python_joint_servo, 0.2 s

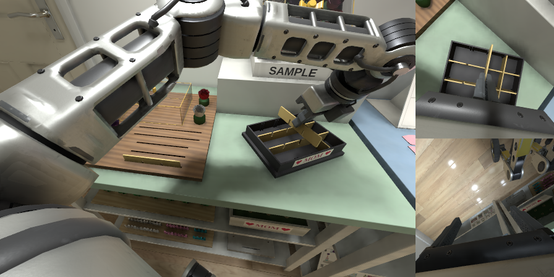R joints 133 105 -105 141 -75 115 -139, 221 -360 93, 0 0 -100, 0 100 0, 110. L joints 107 2 -104 70 -92 95 117, 529 30 87, 26 33 -91, 79 -62 0, 2. Torso joints 227. Base. Head 32 42. Camera 110 44 346, 62 39 -68, 53 -85 0
right.servo_j([2.325, 1.831, -1.839, 2.459, -1.310, 2.002, -2.430])
right.gripper.move(0.110)
left.servo_j([1.860, 0.034, -1.813, 1.221, -1.602, 1.661, 2.041])
left.gripper.move(0.002)
torso.move(0.227)
base.move(0.000, 0.000, 0.000)
head.move(0.561, 0.741)

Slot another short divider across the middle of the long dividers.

left.servo_j([1.858, 0.029, -1.814, 1.215, -1.605, 1.656, 2.037])
left.gripper.move(0.000)
